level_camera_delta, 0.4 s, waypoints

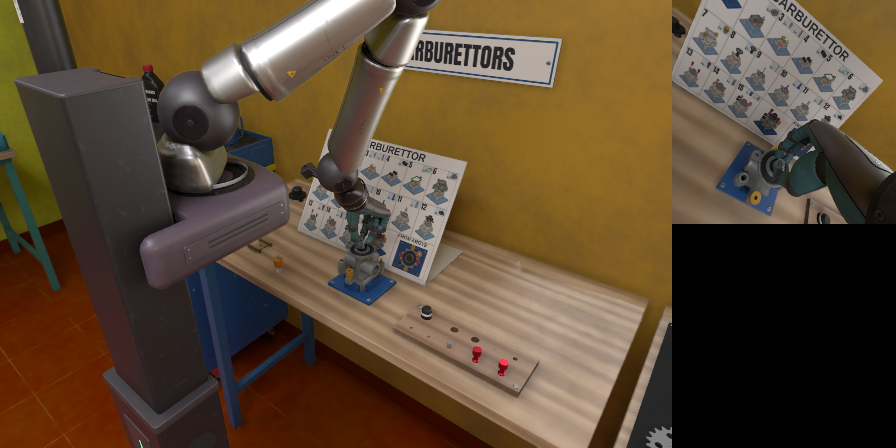R 47 533 885, -6 100 3, 65 2 76, 12, tips 14 32 124, 24 59 125, 6 60 125, -10 43 56, -22 42 51. Base. Camera 657, -1 48 87, 100 2 0

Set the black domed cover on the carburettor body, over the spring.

R500500500500500500512t500495500i500507500m500507500r500498507l500497505
